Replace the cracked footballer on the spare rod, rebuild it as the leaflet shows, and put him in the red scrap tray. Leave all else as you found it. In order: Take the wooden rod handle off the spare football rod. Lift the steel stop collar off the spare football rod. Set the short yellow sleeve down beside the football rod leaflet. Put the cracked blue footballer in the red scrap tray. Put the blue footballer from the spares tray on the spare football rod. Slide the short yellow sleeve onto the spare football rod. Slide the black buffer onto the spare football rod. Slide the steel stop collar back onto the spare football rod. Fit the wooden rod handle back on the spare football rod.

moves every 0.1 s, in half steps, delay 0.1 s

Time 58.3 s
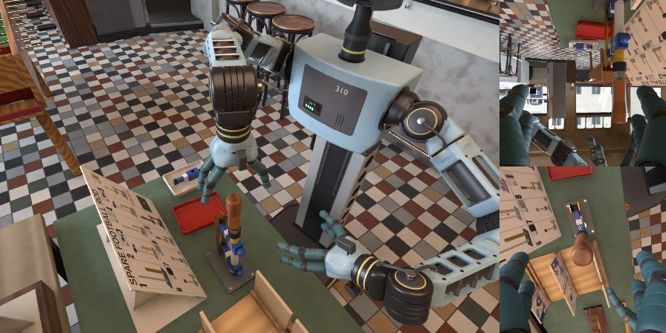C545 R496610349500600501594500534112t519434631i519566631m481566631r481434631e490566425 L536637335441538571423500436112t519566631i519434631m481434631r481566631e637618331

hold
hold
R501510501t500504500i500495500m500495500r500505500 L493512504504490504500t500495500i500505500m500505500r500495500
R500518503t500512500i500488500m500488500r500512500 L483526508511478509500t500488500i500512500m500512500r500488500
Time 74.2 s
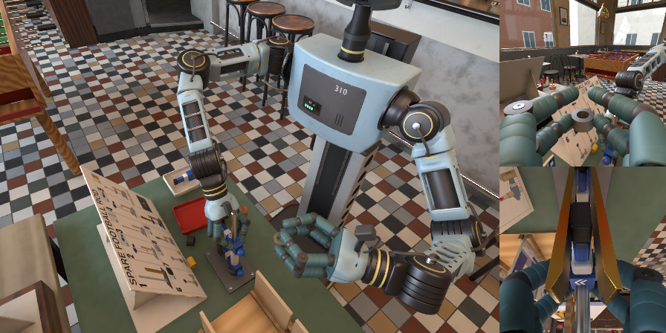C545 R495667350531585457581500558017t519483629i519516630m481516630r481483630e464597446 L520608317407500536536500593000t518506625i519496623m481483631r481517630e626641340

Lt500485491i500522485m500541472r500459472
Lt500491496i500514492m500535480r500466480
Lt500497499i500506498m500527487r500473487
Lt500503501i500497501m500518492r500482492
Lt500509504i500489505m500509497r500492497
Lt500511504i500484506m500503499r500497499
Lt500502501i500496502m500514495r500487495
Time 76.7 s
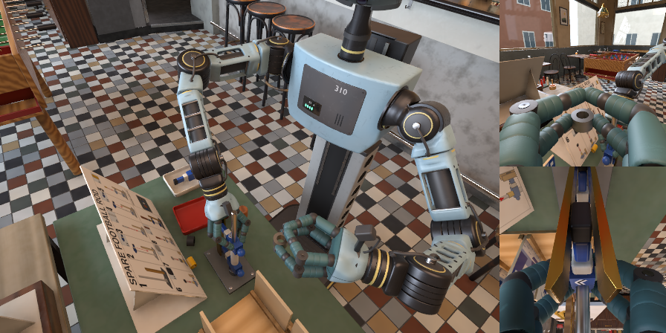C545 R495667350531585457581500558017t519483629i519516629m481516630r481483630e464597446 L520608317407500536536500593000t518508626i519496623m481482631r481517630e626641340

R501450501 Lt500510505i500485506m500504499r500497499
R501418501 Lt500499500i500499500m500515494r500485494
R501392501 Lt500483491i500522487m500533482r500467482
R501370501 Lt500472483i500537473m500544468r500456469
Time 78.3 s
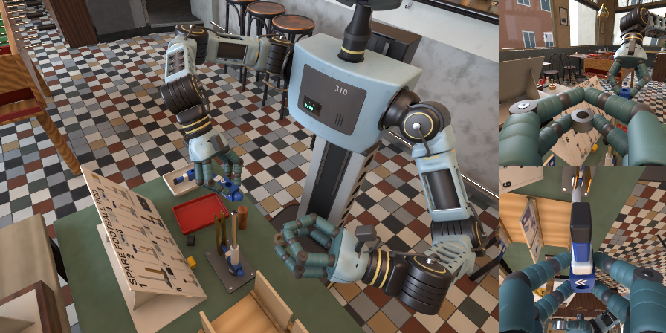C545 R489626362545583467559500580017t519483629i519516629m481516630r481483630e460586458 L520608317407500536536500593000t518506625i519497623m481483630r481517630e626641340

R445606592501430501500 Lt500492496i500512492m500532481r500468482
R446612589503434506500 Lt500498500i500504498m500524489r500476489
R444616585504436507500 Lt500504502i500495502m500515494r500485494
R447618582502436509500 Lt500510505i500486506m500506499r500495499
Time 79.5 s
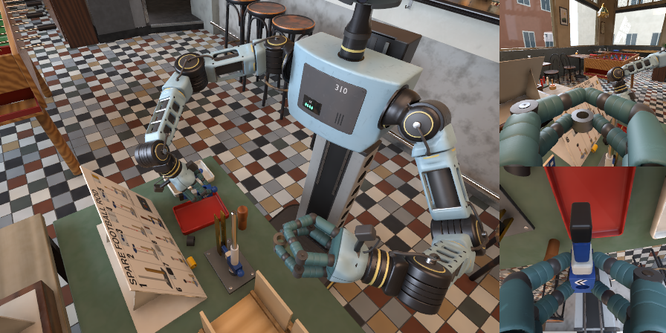C545 R468677401549585521460500592017t519483629i519516629m481516630r481483630e460608460 L520608317407500536536500593000t518507625i519497623m481483630r481517630e626640340

Lt500504502i500495502m500516494r500485494
Rt500521491i500463476m500462475r500539474 Lt500510504i500486505m500506498r500495498
Rt500516494i500470483m500469482r500533481 Lt500511504i500485506m500504499r500497500
Lt501500500i500500501m500515494r500485494
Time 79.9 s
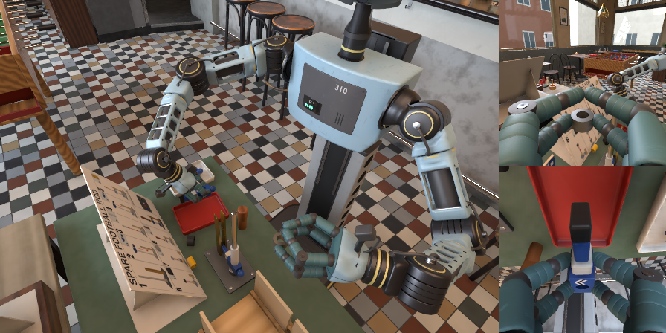C545 R467681403547585525453500588017t519483629i519516629m481516630r481483630e460608459 L520608317407500536536500593008t518513629i519489626m481482631r481518631e626640340

Lt500483491i500523487m500532482r500467483
Lt500472483i500538472m500544468r500456468
Lt500478487i500530477m500543469r500457469
R501498499 Lt500486492i500520486m500539474r500461474
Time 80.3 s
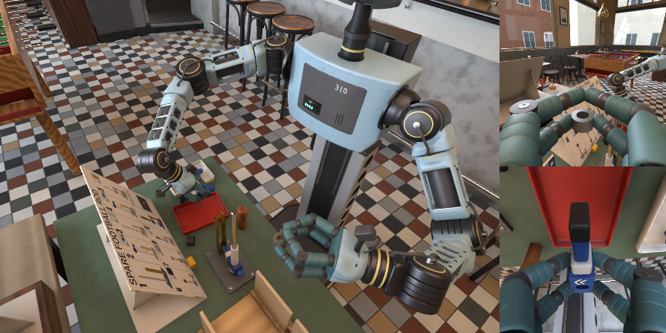C545 R467681403547585525453500588018t519482629i519516629m481517630r481483630e460608459 L520608317407500536536500593000t518506625i519497623m481483630r481517630e626640340

Lt500492496i500512493m500532482r500468482
Lt500498500i500504498m500524489r500476489
Lt500504502i500495502m500515494r500485494
Lt500510504i500486505m500506498r500495498
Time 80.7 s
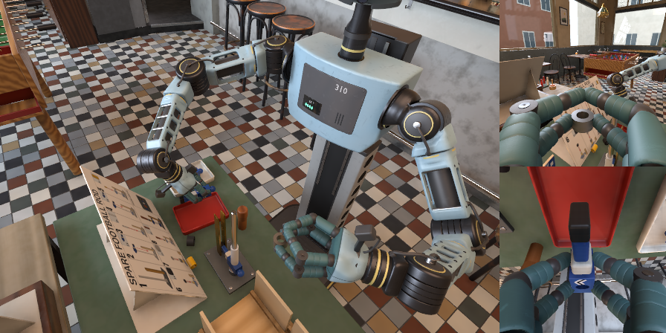C545 R467681403547585525453500588018t519482629i519516629m481517630r481483630e460608459 L520608317407500536536500593000t518508626i519496624m481483630r481517630e626640340

Lt500511504i500485505m500503499r500497499
Lt501500500i500500501m500515494r500485494
Lt500483492i500523488m500532483r500467483
Lt500472483i500538473m500544469r500456469
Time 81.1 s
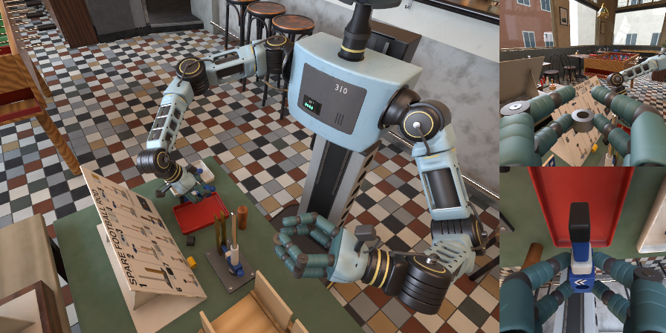C545 R467681403547585525453500588018t519482629i519516629m481517630r481483630e460608459 L520608317407500536536500593011t519514629i519487627m481482630r481518630e626640340

Lt500478486i500530477
Lt500486491i500521485m500540473r500460473
Lt500492496i500513492m500533481r500467481
Lt500498499i500505497m500525488r500475488
Lt500504502i500496502m500516494r500484494
Lt500510504i500487505m500506498r500493498
Lt500511504i500485506m500503499r500497499
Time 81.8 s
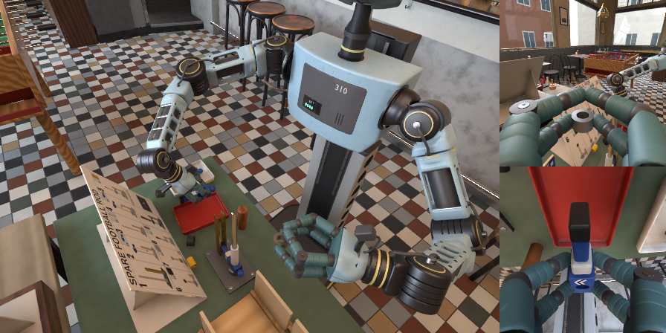C545 R467681403547585525453500588018t519482629i519516629m481517630r481483630e460608459 L520608317407500536536500593000t519509626i519495624m481482630r481518631e626640340

Lt500501501i500497501m500514495r500487495
Lt500484493i500521489m500531484r500469484
Lt500472483i500537473m500544469r500456469
Lt500477486i500531477
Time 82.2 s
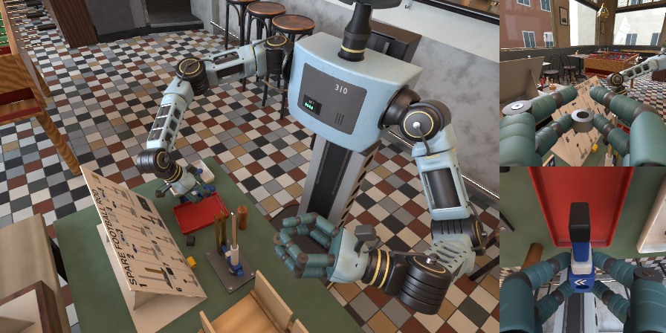C545 R467681403547585525453500588018t519482629i519516629m481517630r481483630e460608459 L520608317407500536536500593000t519507626i519495624m481483630r481518630e626640340

Lt500486491i500520485m500540473r500460473
Lt500492496i500512493m500533481r500467481
Lt500498499i500504498m500525488r500475488
Lt500504502i500495503m500516494r500484494
Lt500509504i500487505m500507498r500494498
Lt500510504i500484506m500503499r500497499
Lt500501501i500498501m500514495r500487495
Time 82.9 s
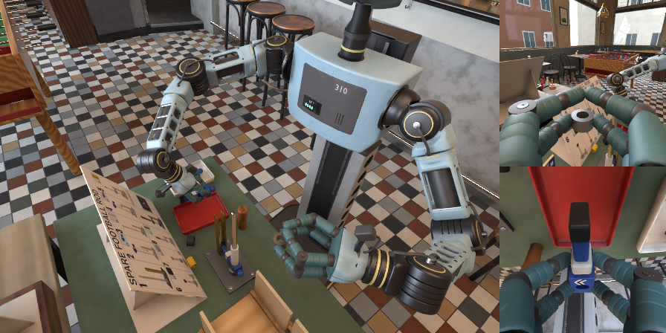C545 R467681403547585525453500588018t519482629i519516629m481517630r481483630e460608459 L520608317407500536536500593007t519513628i519490626m481482631r481518631e626640340

Lt500484493i500521489m500531484r500469484
Lt500473483i500537473m500544469r500456469
Lt500478486i500531477m500543469
Lt500486491i500520485m500540473r500460473
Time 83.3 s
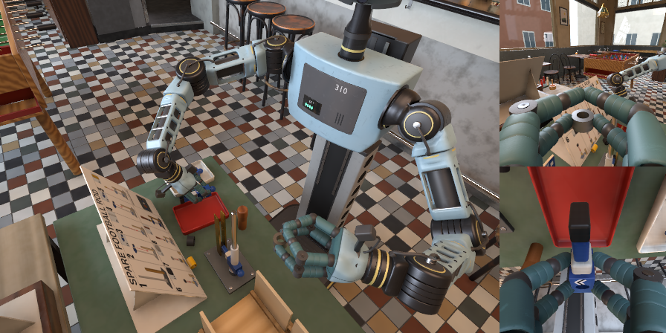C545 R467681403547585525453500588018t519482629i519516629m481517630r481483630e460608459 L520608317407500536536500593000t519506625i519497623m481483631r481517630e626640340

Lt500492496i500512493m500533481r500467481
Lt500498499i500504498m500525488r500475488
Lt500504502i500495503m500516494r500484494
Lt500510504i500487506m500506498r500493498
Lt500511504i500485506m500503499r500497499
Lt500501501i500498501m500514495r500487495
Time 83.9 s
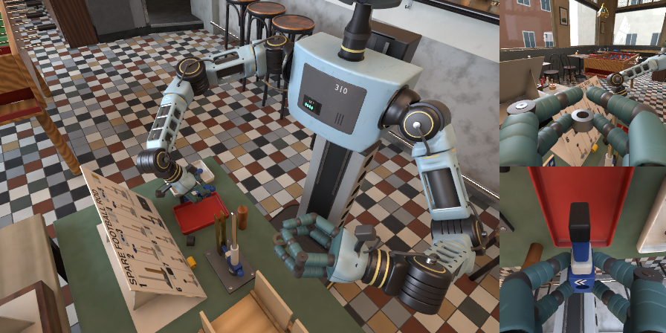C545 R467681403547585525453500588018t519482629i519516629m481517630r481483630e460608459 L520608317407500536536500593012t518515629i519487628m481481631r481518631e626640340

Lt500484492i500521488m500531483r500469484
Lt500472483i500537473m500544469r500456469
Lt500477486i500531477m500543469
Lt500486492i500520486m500540473r500460473
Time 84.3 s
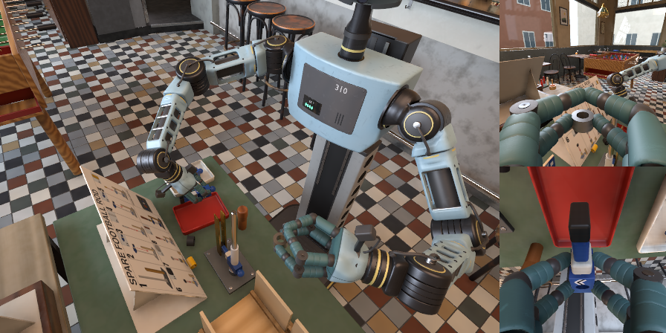C545 R467681403547585525453500588018t519482629i519516629m481517630r481483630e460608459 L520608317407500536536500593000t518507625i519496623m481483630r481517631e626640340

Lt500492496i500512493m500533481r500467481
Lt500498499i500504498m500525488r500475488
Lt500504502i500496502m500516493r500484493
Lt500510504i500487505m500507498r500494498
Lt500511504i500485506m500503499r500497499
Lt500501500i500497501m500513495r500486495
Lt500484493i500521489m500531484r500469484
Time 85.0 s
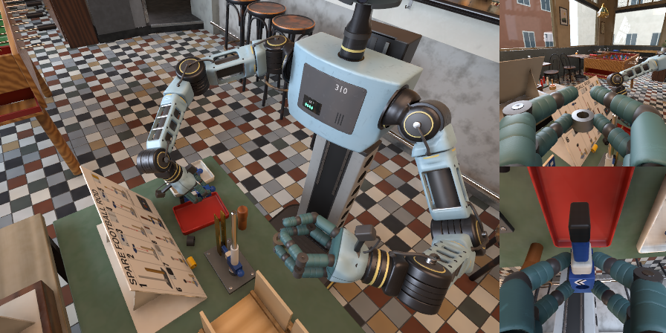C545 R467681403547585525453500588018t519482629i519516629m481517630r481483630e460608459 L520608317407500536536500593015t518517629i519485628m481482631r481519631e626640340

Lt500472484i500537473m500544469r500456469
Lt500477487i500531477
Lt500486492i500520486m500540474r500460474
Lt500492496i500512493m500533481r500467481
Lt500498499i500504498m500525488r500475488
Lt500504502i500496502m500516494r500483494
Lt500509504i500487505m500506498r500493498
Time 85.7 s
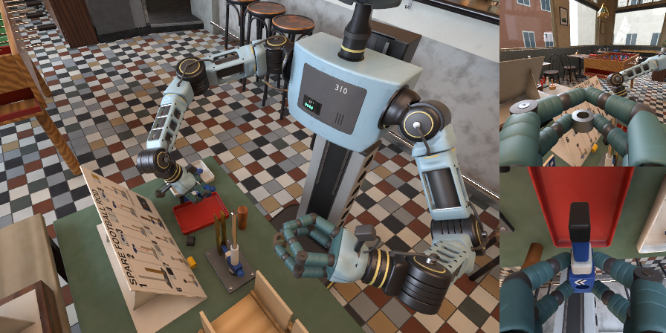C545 R467681403547585525453500588018t519482629i519516629m481517630r481483630e460608459 L520608317407500536536500593000t518508626i519496624m481483631r481518631e626640340

Lt500510504i500484506m500503499r500496499
Lt500498500i500501500m500517493r500482493
Lt500482491i500524486m500534481r500466481
Lt500473483i500537473m500544468r500456468
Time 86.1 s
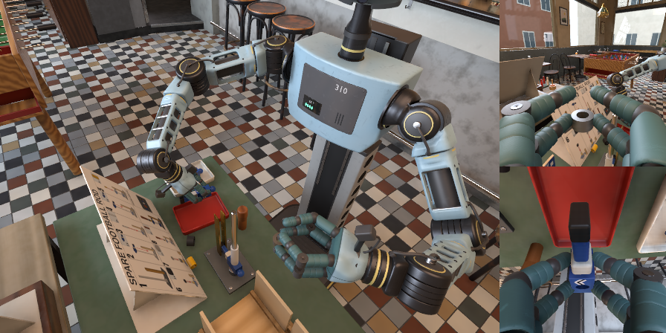C545 R467681403547585525453500588018t519482629i519516629m481517630r481483630e460608459 L520608317407500536536500593000t518509627i519493625m481482630r481518631e626640340

Lt500480487i500528479m500543469r500457469
Lt500486492i500520486m500540473r500460473
Rt500516494r500534479 Lt500492496i500512493m500533481r500467481
Lt500498499i500504498m500525488r500475488
Lt500504502i500496502m500516494r500484494
Lt500510504i500487505m500507498r500494498
Lt500511504i500485506m500503499r500497499
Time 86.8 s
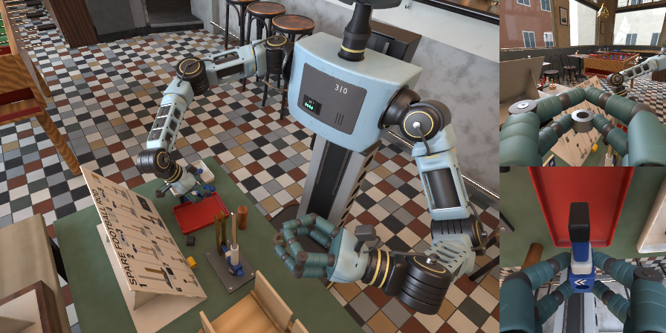C545 R467681403547585525453500588018t519482630i519516629m481517630r481483630e460608459 L520608317407500536536500593002t518511627i519493625m481482631r481518631e626640340

Lt500503502i500494503m500510497r500490497
Lt500486493i500518491m500528486r500472486
Lt500473485i500535476m500542472r500458472
Lt500476485i500534475m500543469r500456469
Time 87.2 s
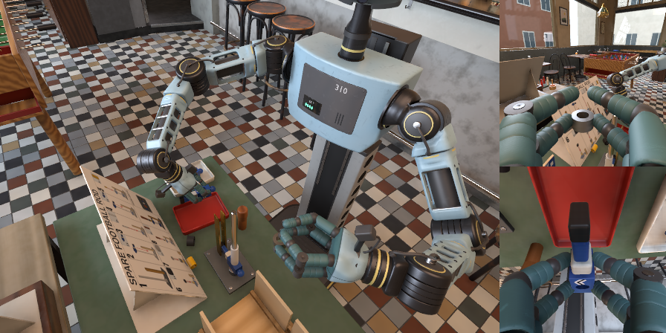C545 R467681403547585525453500588018t519482630i519516629m481517630r481483630e460608459 L520608317407500536536500593000t518508626i519494625m481483630r481518631e626640340

Lt500484490i500524482r500457469
Lt500489494i500517489m500537477r500463477
Lt500495497i500509495m500530484r500470484
Lt500501500i500501499m500522490r500478490
Lt500506503i500492503m500512495r500487495
Lt500511505i500484506m500503499r500497499
hold
Lt500496498i500505498m500519492r500481492
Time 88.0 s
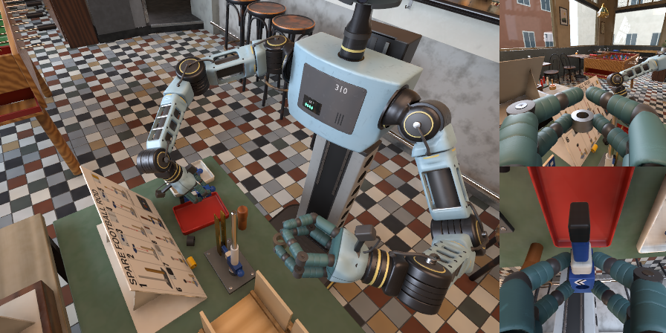C545 R467681403547585525453500588018t519482630i519516629m481517630r481483630e460608459 L520608317407500536536500593011t518515629i519487627m481481631r481518631e626640340

Lt500479489i500528484m500536480r500464480
Lt500472483i500538473m500544469r500456469
Lt500481488i500527480
Lt500488493i500518488m500538476r500462476
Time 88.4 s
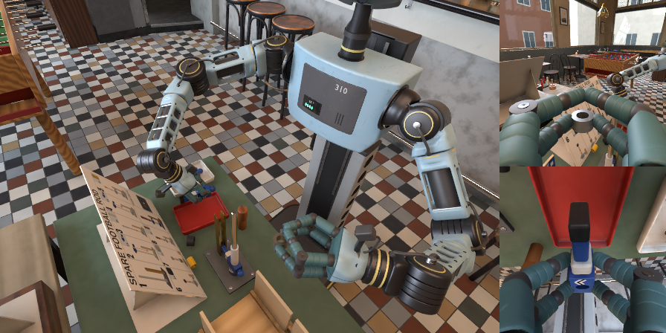C545 R467681403547585525453500588018t519482630i519516629m481517630r481483630e460608459 L520608317407500536536500593000t518507625i519497623m481483630r481517630e626640340

Lt500494497i500510494m500531483r500469483
Lt500500501i500502499m500523490r500478490
Lt500506503i500493503m500513495r500487495
Lt500511505i500484506m500503499r500497499
Li500485506
Lt500496498i500504498m500519492r500481492
Lt500479489i500527484m500536480r500465480
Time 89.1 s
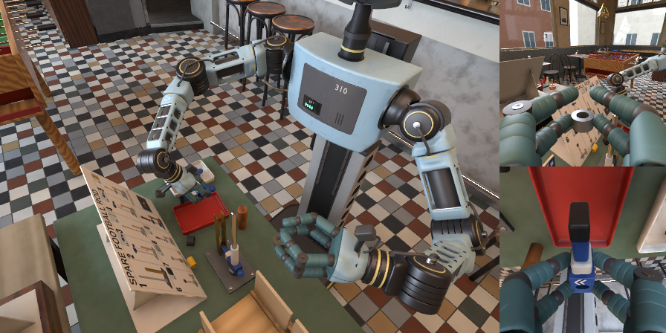C545 R467681403547585525453500588018t519482630i519516629m481517630r481483630e460608459 L520608317407500536536500593017t518517630i519484628m481481631r481519631e626640340

Lt500472483i500538473m500544469r500456469
Lt500481488i500527480
Lt500488493i500518488m500538476r500462476
Lt500494497i500510494m500531483r500469483
R501502501 Lt501500500i500502499m500522490r500477490
R501516501 Lt500506503i500493503m500513495r500487495
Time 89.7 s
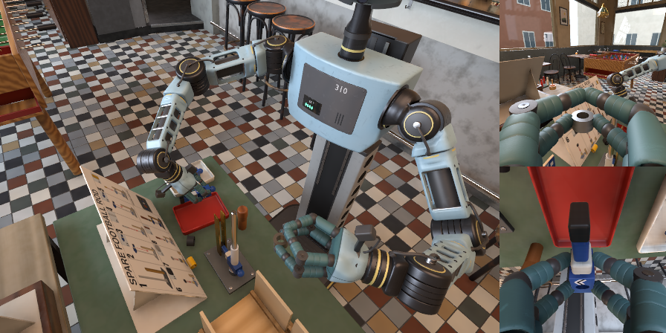C545 R467681403547585525453500588018t519482630i519516629m481517630r481483630e460608459 L520608317407500536536500593000t518507625i519497623m481483630r481517630e626640340

R503534503 Lt500511504i500484506m500503499r500497499
R503560503 Lt500510504i500485506
R503580503 Lt500495498i500506498m500521492r500479492
R503588500t500517494i500469482m500467480r500536477 Lt500479489i500529483m500537479r500463479
